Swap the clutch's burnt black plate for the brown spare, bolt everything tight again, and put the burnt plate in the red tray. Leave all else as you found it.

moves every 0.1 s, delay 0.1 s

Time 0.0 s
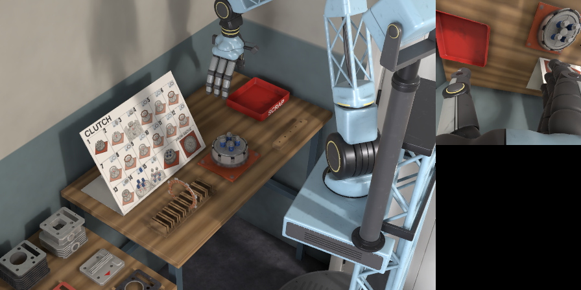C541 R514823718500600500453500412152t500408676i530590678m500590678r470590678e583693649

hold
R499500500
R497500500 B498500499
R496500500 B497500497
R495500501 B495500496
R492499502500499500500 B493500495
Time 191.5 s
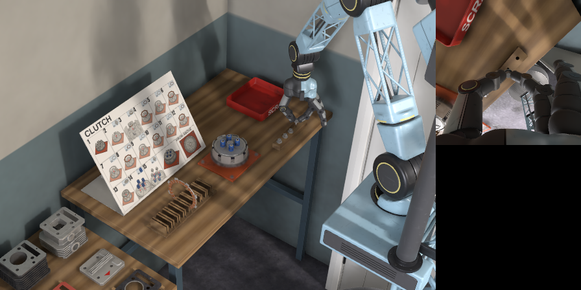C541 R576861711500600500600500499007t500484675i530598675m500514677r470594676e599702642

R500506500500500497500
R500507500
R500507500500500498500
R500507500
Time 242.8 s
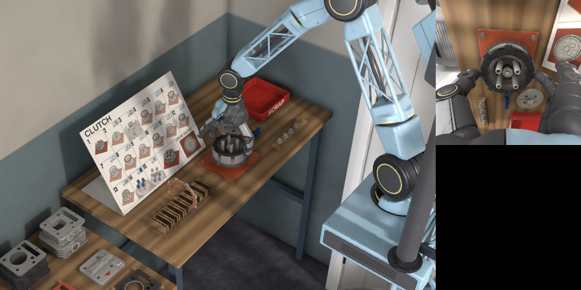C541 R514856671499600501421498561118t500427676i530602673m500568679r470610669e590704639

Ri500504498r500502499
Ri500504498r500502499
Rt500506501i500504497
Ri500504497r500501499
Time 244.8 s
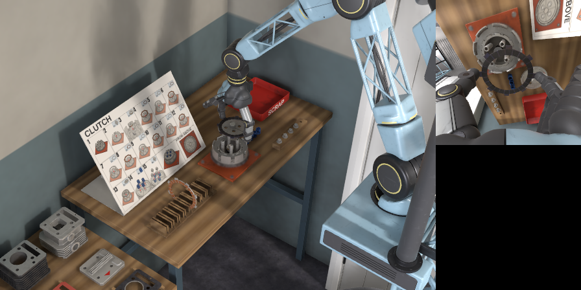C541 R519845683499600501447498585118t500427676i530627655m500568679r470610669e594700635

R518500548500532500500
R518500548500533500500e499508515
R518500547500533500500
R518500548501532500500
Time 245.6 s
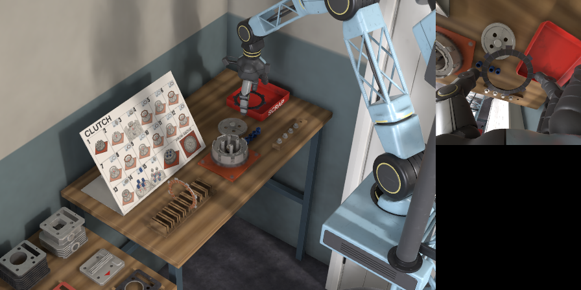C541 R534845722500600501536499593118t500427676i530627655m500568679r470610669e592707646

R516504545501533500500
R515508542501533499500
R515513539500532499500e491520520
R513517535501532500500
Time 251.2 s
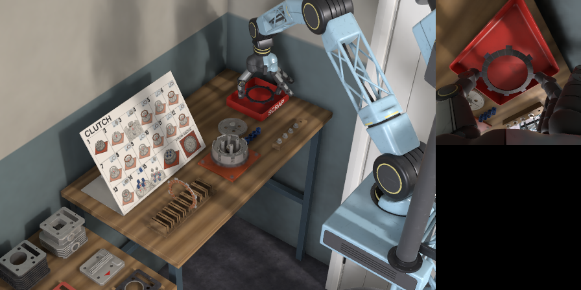C541 R545863753502600500599498515118t500427676i530627655m500568679r470610669e580728664

R500515499i500501499
R500511500
R500506500
R500504500
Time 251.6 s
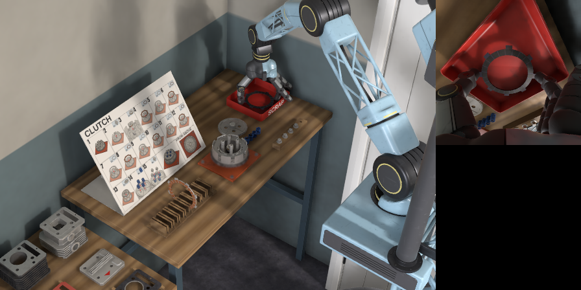C541 R545869752502600500599498515118t500427676i530626656m500568679r470610669e579731666

hold
R500501500500501500500i500501499
hold
hold
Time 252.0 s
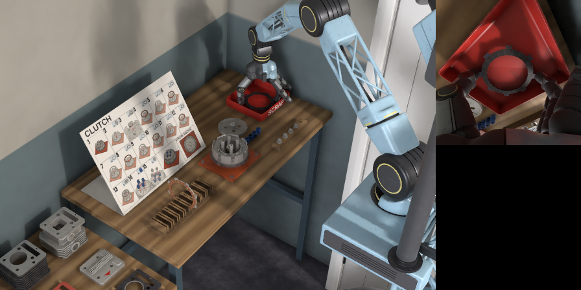C541 R545870752501600500599499515118t500427676i530626656m500568679r470610669e579731666

Rt500504501m500494501r500505496
Rt500501500i500501500m500498500r500502499
Rt500499500m500501500r500501500
hold
Rt500499500m500501500
R500500500t500498500m500501500
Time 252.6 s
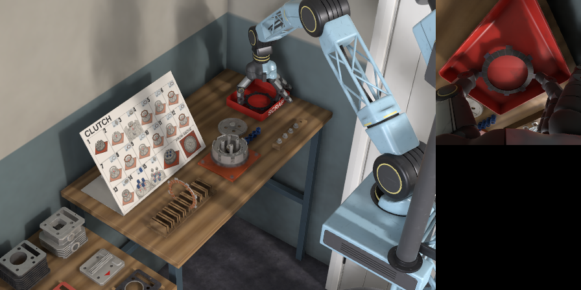C541 R545870752501600500599499514120t500426676i530626655m500569678r470610669e579731666

R500498500t500496500m500503500
R500495500t500495500m500503500
R500490500t500497500r500502499
R500485500t500500499i500499501m500502500r500508494
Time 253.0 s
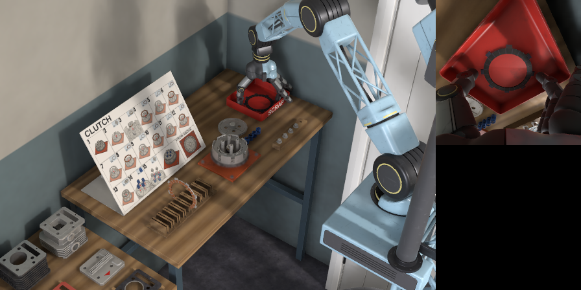C541 R545870752502600500599498514126t500422676i530627655m500571679r470609669e579731666

R500481500t500502500m500502500r500511491
R500478499i500498501r500512491
R499477497500499500500i500499501r500509493e507488493
R497477493499497499500r500506495
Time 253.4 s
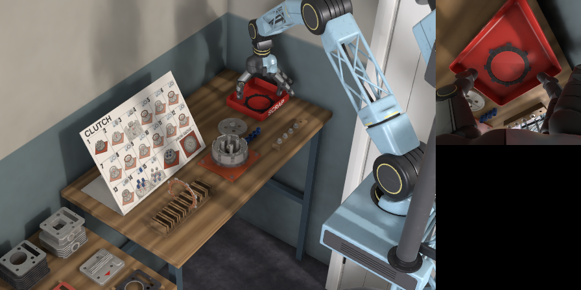C541 R545864753502600500599498514127t500423676i530626656m500573679r470617664e580728664

R492475484498493498500
R486473472496488497500r500501499
R480470459495484496500
R476469451494481494500
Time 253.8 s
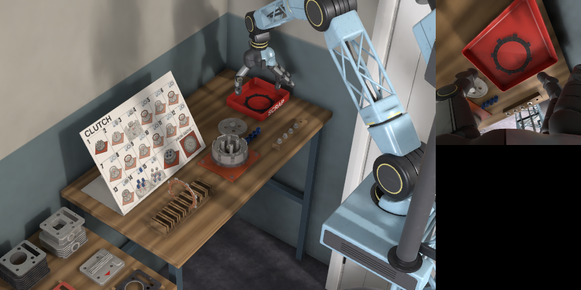C541 R542852746504600498597497524127t500423676i530625656m500574679r470623658e581722658

R473468446493478493500r500502498
R472468444493478492500
R472469444494478492500
R471471443495478492500e492488473
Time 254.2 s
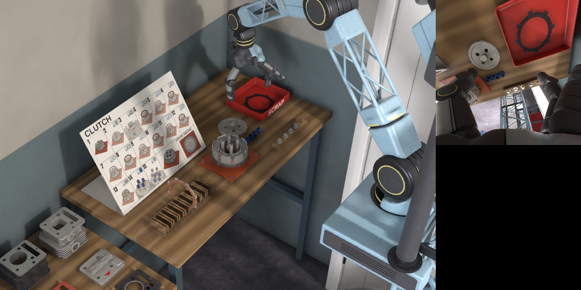C541 R532840725514599493586492551127t500423676i530625657m500574679r470623659e578714646

R471477442495478491500e491491474
R471483441496478490500e487494475
R469491439497479490500
R468496437497479491500
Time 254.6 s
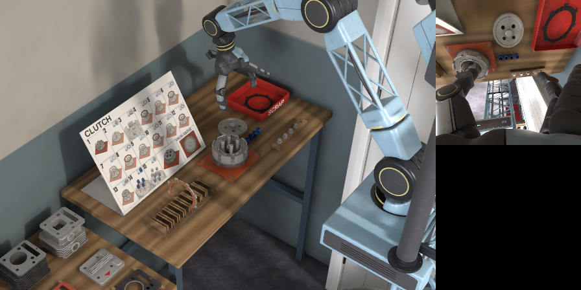C541 R520830702527596493565487575127t500423676i530625657m500574679r470623659e575710635

R469500437498479491500r500503497
R469500436499479490500
R468501435500479490500
R468501436501479491500
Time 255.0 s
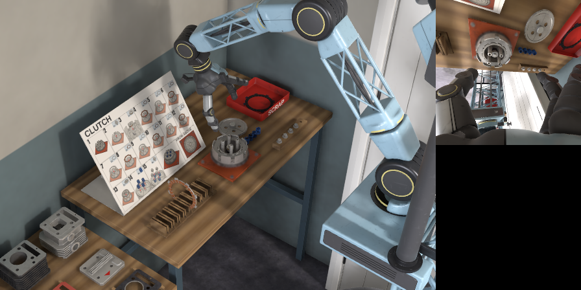C541 R508829677541591502538482591127t500423676i530625657m500574679r470623659e567709624

R469501437501479491500
R470500436502480491500e477509472
R469501436503480491500
R469501436504480492500
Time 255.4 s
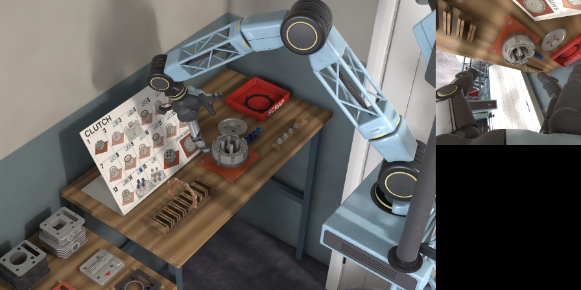C541 R495829651549585517507477597127t500423676i530625657m500574679r470622659e557712611

R469501436504480493500
R471502436505480493500
R473504439505480493500
R475508442506480493500e479518465
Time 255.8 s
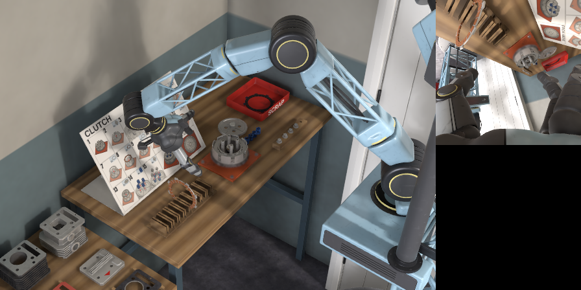C541 R482829626551578536477472593127t500423676i530625657m500574679r470622659e548717597

R479513447507480494500e481519467
R483519454507480495500
R488524462507480496500
R492528471507481497500
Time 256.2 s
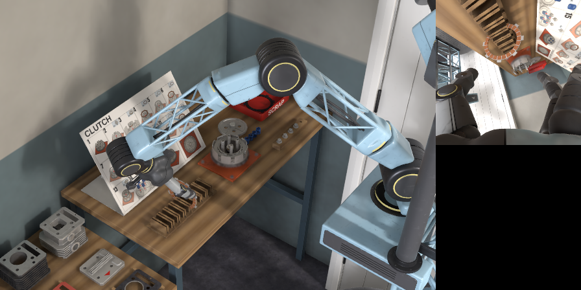C541 R473834605544569557449467580127t500423676i530625657m500574679r470622659e539725583

R496529482507483497500
R499527491506485498500
R500520497504489499500
R501512499503493500500
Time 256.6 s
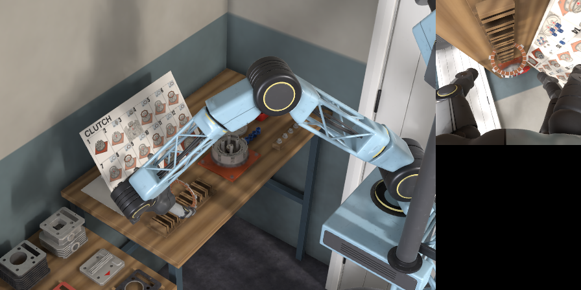C541 R470845596531561573430463561127t500423676i530625657m500574679r470622659e535730572

R500505500
hold
R500500501500500500500
hold
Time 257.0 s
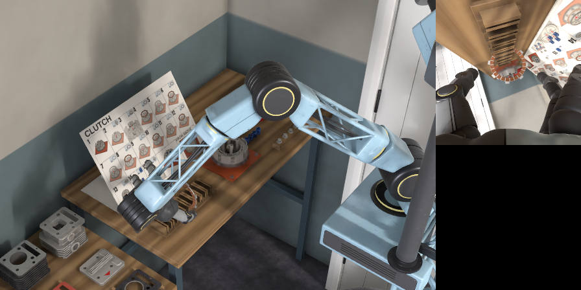C541 R470848596527559576426461556127t500423676i530625657m500574679r470622659e535731570

hold
R501501502t500496500m500505500
R503503505
R504506509
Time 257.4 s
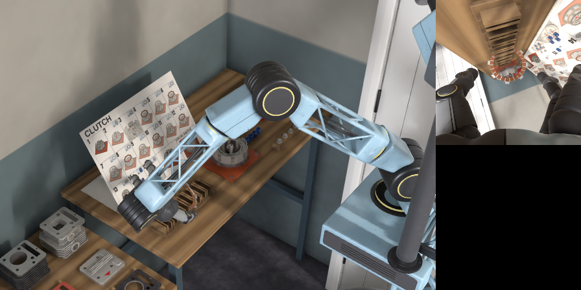C541 R470848596527559576426462556129t500423676i530625657m500575679r470622659e535731570

R505508513
R506510516
R507511517500499500500
R506511515
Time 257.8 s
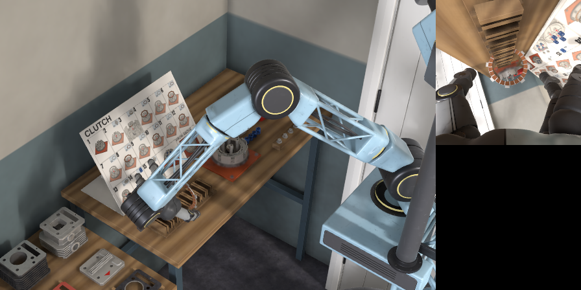C541 R472851601527559576426462556136t500419676i530625657m500579679r470622659e535731572

R505510514
R505509513
R504508512e498501508
R504507510
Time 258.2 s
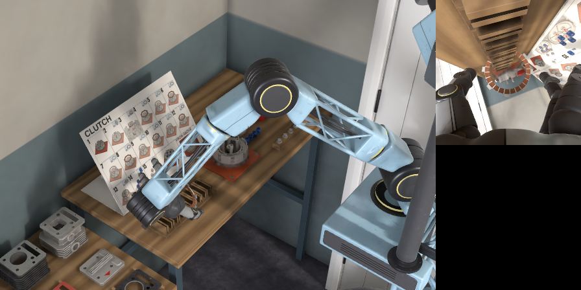C541 R474856607526559576426462555136t500419676i530625657m500579679r470622659e534732574

R503507509
R502505506
R501502504
hold
